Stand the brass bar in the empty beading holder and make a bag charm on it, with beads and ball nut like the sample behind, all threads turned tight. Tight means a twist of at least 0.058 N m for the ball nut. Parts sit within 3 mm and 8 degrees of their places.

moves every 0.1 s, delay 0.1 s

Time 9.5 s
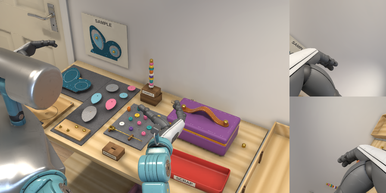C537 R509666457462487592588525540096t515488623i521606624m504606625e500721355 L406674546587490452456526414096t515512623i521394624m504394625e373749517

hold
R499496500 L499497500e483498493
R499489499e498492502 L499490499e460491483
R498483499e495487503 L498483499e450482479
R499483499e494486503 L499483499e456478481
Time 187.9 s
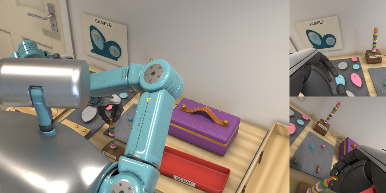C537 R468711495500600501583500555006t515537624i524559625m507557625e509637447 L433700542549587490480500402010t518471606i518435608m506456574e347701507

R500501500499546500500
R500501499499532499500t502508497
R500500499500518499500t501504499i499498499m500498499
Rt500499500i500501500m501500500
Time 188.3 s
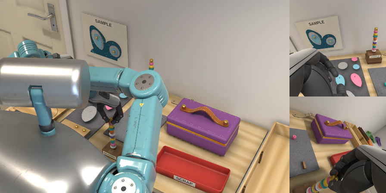C537 R468711495500600500600500500006t515537623i524559625m506557625e501651455 L433700542549587490480500402010t518471606i518435608m506456574e347701506

Rt500499500m501501500
Rt500498500i500502500m500502500
Rt500498500i500502500m500503500
Rt500498500i500502500m500503500
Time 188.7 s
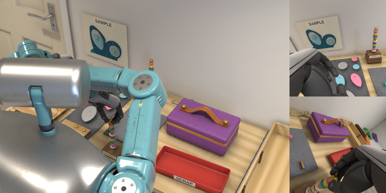C537 R468711495500600500600500497010t515534624i524561625m507558625e500652456 L433700542549587490480500402010t518471606i518435608m506456574e346701506

Ri500502500m500503500
Rt500498500i500501500m500503500
Rt500498500
hold
Rt500498501
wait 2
R500500500500496500500
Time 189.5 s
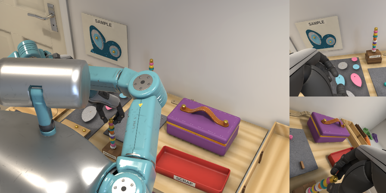C537 R468711495500600500600500497017t515530624i524563625m507563625e500652456 L433700542549587490480500402010t518471606i518435608m506456574e346701506

R500501500500488500500i500501501
R500501500500477501500
R500500500500468501500
R501499500500463500500
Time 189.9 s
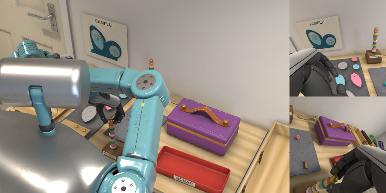C537 R468712495500600500599500515018t515530625i524564626m507563625e503651455 L433700542549587490480500402010t518471606i518435608m506456574e346701506

R500500499500462500500e528501491
R500500499500462500500e532507491
R501500500500461500500 Le498498500
R501500500500466500500
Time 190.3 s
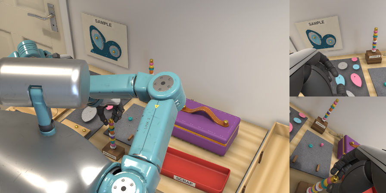C537 R468711495500600500576500565018t515530625i524564626m507563625e515650451 L433700542549587490480500402010t518471606i518435608m506456574e346701506

R500500499500474500500
R500501499500484500500
R501500501500493500500
R500500500
